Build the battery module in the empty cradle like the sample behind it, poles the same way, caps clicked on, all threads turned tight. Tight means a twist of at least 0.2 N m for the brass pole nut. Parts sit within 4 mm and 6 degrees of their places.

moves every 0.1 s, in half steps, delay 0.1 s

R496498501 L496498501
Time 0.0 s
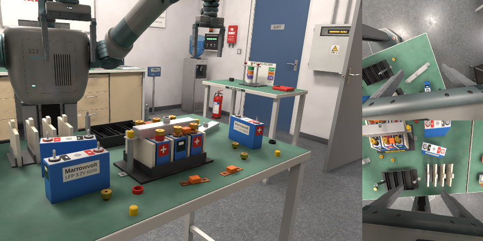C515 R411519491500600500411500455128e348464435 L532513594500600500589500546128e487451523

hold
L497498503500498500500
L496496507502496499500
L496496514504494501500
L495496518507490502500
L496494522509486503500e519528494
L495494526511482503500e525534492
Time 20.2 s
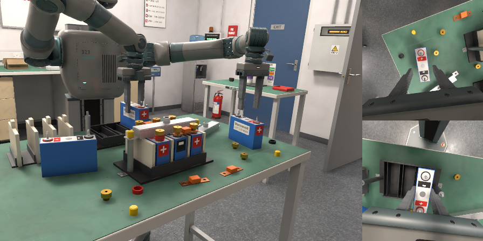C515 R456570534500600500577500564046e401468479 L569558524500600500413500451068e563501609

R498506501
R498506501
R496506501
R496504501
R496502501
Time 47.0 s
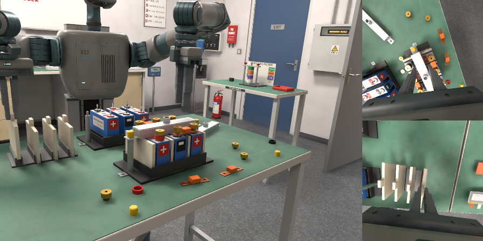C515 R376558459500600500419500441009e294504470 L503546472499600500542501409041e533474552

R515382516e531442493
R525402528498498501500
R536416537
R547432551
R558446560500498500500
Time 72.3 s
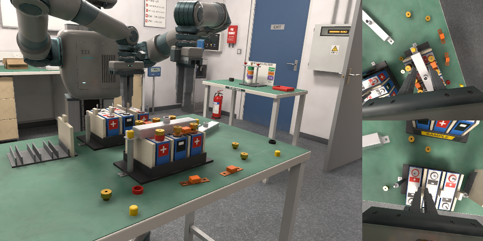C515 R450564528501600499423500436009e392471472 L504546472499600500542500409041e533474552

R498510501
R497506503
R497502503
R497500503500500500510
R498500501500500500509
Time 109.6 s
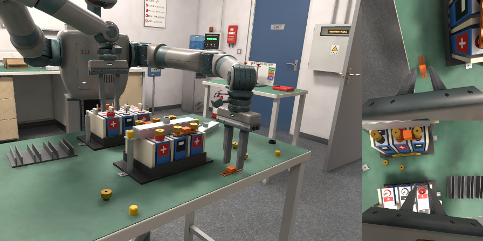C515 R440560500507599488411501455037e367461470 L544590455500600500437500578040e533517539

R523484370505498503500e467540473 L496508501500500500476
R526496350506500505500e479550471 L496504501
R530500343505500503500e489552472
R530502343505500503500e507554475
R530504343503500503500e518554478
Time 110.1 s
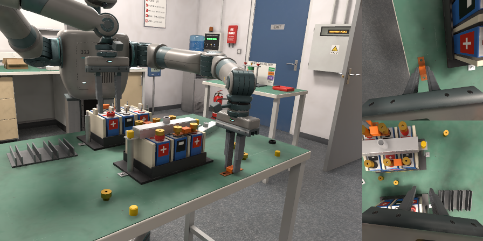C515 R445557474505600492411501454044e361468465 L544592455500600500437500578022e532518539

R529508347503500503500e532552482
R528514351503500503500
R527526360
R526538367502500501500
R525554375501498502500
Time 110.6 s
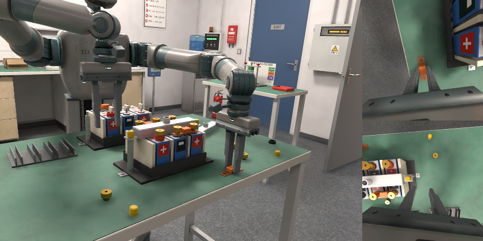C515 R451560442502600497411500454044e367479461 L544592455500600500437500578022e532518539

R524568380502500501500
R524584386501500502500
R522594393501500502500
R519590411
R515576431501500502500
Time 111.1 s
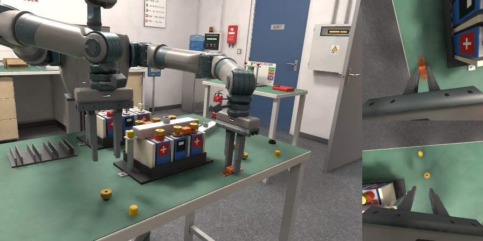C515 R456574417501600500411501454044e382496460 L544592455500600500437500578022e533518539

R511548459498500501500
hold
hold
hold
hold
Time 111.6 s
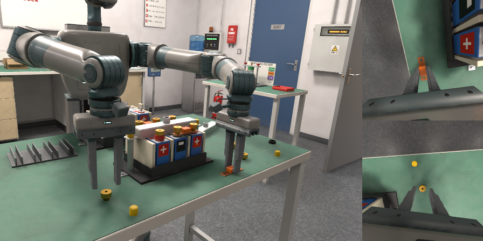C515 R458584407500600500411500454044e393507462 L544592455500600500437500578022e533518539

hold
hold
hold
R497496505
hold
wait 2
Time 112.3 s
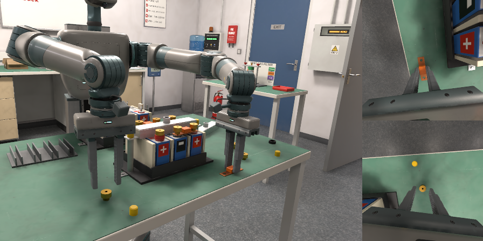C515 R458584408500600500411500454044e392507462 L544592455500600500437500578022e533518539

L494468508
L489434512
L478386517
L470360524
L463360528
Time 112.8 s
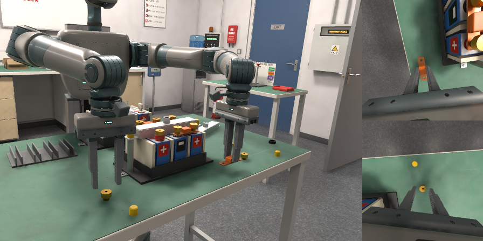C515 R459584408500600500411500454044e392507462 L542581456500600500437500578022e535513541

L457376532501500502500e508432519
L451398538
L442414545
L431428554
R497498503 L419440562
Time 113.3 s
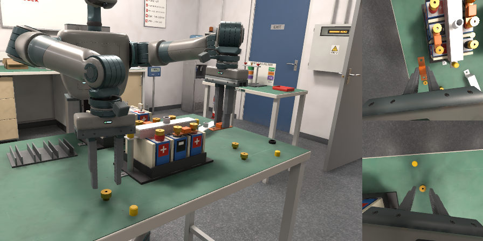C515 R458584408500600500411500454044e392507462 L533558463500600500437500578022e539499548

L401452572
L387462582
L373470593
L367474599501498502500
L364478602e505478517
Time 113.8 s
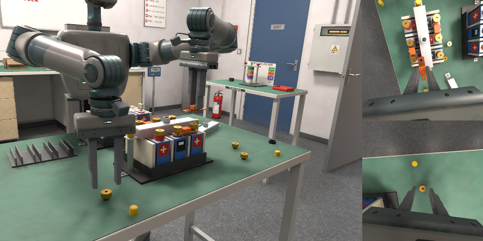C515 R458584408500600500411500454044e392507462 L511549479501600499437501578022e544493557

L362480603e498474509
L360488603e491474498
L359496601
L363510600
L368522596
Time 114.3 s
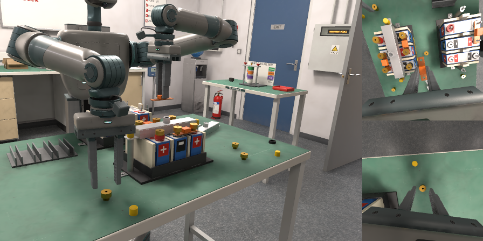C515 R458584408500600500411500454044e392507462 L483547500501600499437501577022e544487560

L377536590502498501500
L388546580e467500454
L414548562
L443542540
L469528522
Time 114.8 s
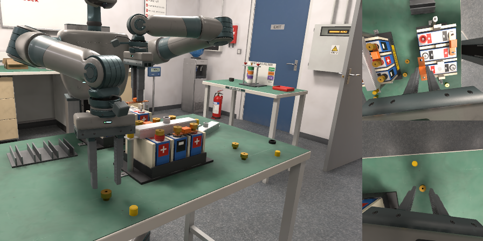C515 R458584408500600500411500454044e393507462 L461555517501600500436501577022e538485552

hold
hold
hold
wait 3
L496498501
hold
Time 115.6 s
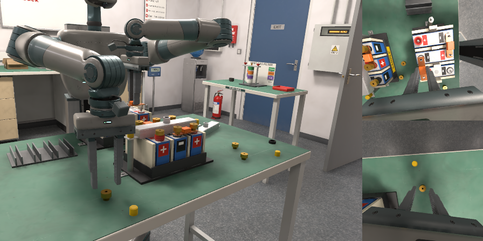C515 R458584408500600500411500454044e392507462 L459557518500600500436500577022e537487550

hold
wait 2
L501500502
L501506502
L501510502
L501512502
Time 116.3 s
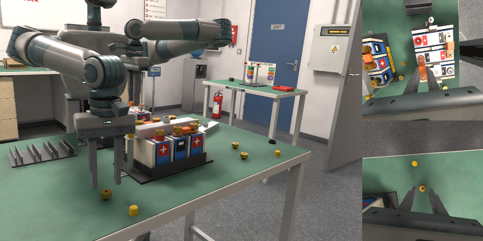C515 R458584408500600500411500454044e392507462 L458558518500600500436500577022e537487549

L500512500
L500512500
L499514502
L499514502
L499514502
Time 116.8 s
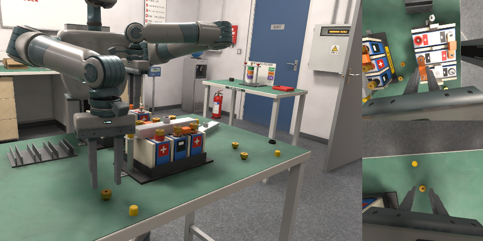C515 R458584408500600500411500454044e392507462 L459561518500600500436500577022e537489549

L498512501
L498512501
L499508502
L499506502
hold
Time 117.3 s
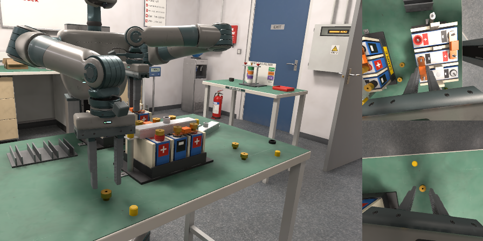C515 R458584408500600500411500454044e392507462 L459564518500600500436500577022e537491548

L499502502500500500510
L498500501500500500508
hold
hold
L499498502
hold
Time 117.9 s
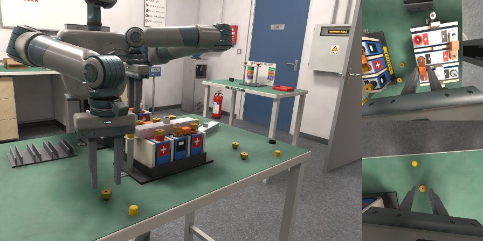C515 R458584408500600500411500454044e392507462 L459564518500600500436500577030e537492548

hold
L505478503
L513460502501500498500
L541446504
L571450508503500497517
L606466512503500497500e554498582
L629486513505500494500e564510595
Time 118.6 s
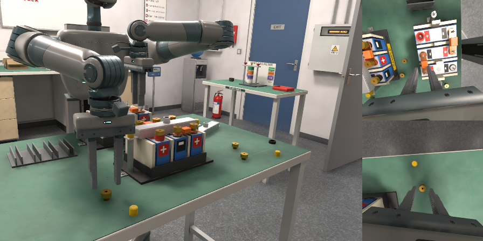C515 R458584408500600500411500454044e392507462 L464557518501600501436500577030e540488553

L646508514506498492500e566526599
L657524515506498492500e562538602
L663536515506498492500e559546603
L665540515506498492500e552546601
L665542515506498492500e540544590
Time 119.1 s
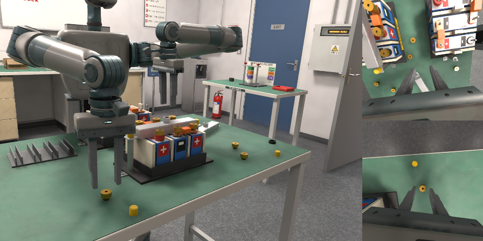C515 R458584408500600500411500454044e392507462 L494559521505600505435499576047e554493575

L663542515505498490500e534542586
L663544515505500490500e528540577
L663544513505500490500e520532565
L665544513505498490500
L665542513505498490500
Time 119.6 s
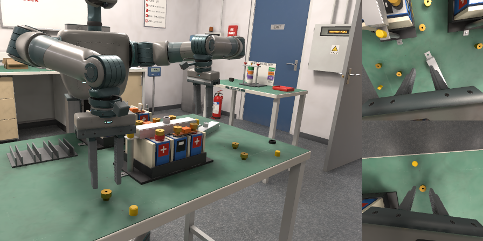C515 R459584408500600500411500454044e392507462 L529568524509599509435499576047e561502593

L665540513505498490500
L665540515505500490500
L665542513505500490500
L665542513505498490500e502518506
L663540513e501516489
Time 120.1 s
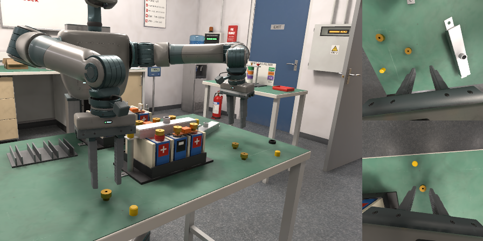C515 R459584408500600500411500454044e392507462 L564577526514598513434499575047e563507602

L660538510503498491500e498512480
L639532510503500491500
L611526508
L568512502502500493500
L532504501501500496500
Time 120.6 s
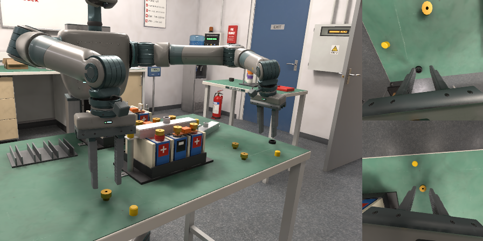C515 R459584408500600500411500454044e392507462 L595586529517597517433499574047e563510600

hold
hold
hold
hold
hold
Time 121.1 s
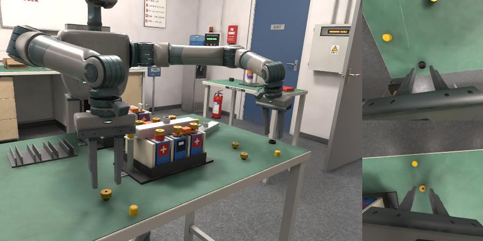C515 R459584408500600500411500454044e392507462 L600587529519597518433500574047e563511599

L495496497
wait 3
L498496501
hold
hold
L496512501
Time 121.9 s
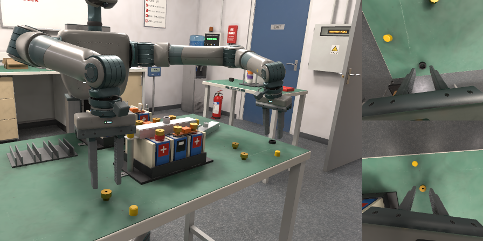C515 R459584408500600500411500454044e392507462 L599586529519597517433500574047e563511599

L496528501
L496534501
L496528501
L496516501
hold
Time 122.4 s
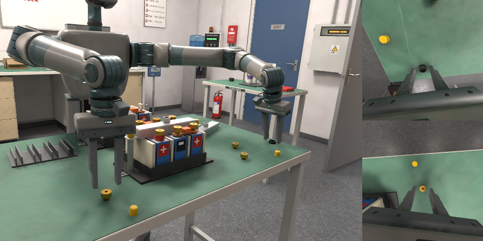C515 R459584408500600500411500454044e392507462 L599592529519597518433500574047e563513598

hold
L498498501
L498498501500500500476
hold
hold
hold
